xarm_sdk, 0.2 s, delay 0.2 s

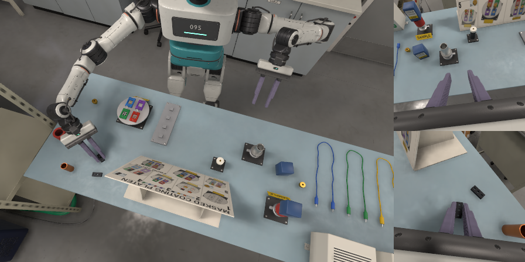R 695 -357 18, 41 40 -82, 70 -71 0, 17. L 411 317 191, 57 -10 -82, -18 -98 -1, 44. Base. Camera 898 70 910, -40 -1 -92, -12 99 4
right.set_servo_cartesian([695.0, -357.5, 17.6, -179.9, -35.1, 44.5])
right.set_gripper_position(116)
left.set_servo_cartesian([411.5, 317.1, 191.2, -179.6, -35.2, -10.3])
left.set_gripper_position(290)
base.move(0.0, 0.0, 0.0)

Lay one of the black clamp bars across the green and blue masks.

right.set_servo_cartesian([694.2, -357.5, 29.1, -179.9, -35.1, 44.4])
right.set_gripper_position(0)
